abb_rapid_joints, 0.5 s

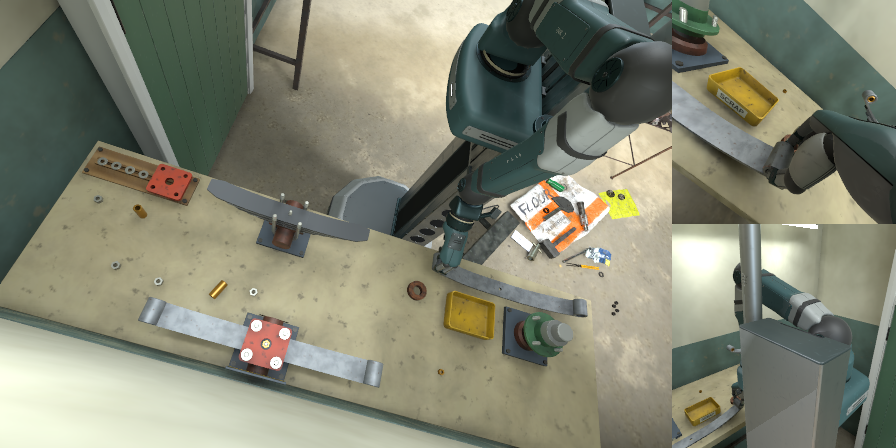R joints -96 61 130 -49 7, 0 393 57, -8 0 -100, 0 100 0, 11, tips 16 27 123, 16 63 122, 6 43 71. Torso joints 824. Base. Camera 382 743 866, -9 -41 -91, -95 -24 21
MoveAbsJ [-95.9,61.2,130.3,-48.6,7.2], vmax, fine, tool0;
g_MoveTo 11.0;
Set_thumb [15.7,27.2,123.2];
Set_index [15.5,63.0,122.4];
Set_middle [6.5,43.5,71.1];
Set_torso [824.3];
Set_base [0.0,0.0,0.0];

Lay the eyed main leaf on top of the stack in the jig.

MoveAbsJ [-96.1,60.9,130.5,-48.7,7.3], vmax, fine, tool0;
g_MoveTo 0.0;
Set_thumb [18.9,60.6,109.4];
Set_index [20.5,35.0,111.4];
Set_middle [6.5,43.5,66.2];
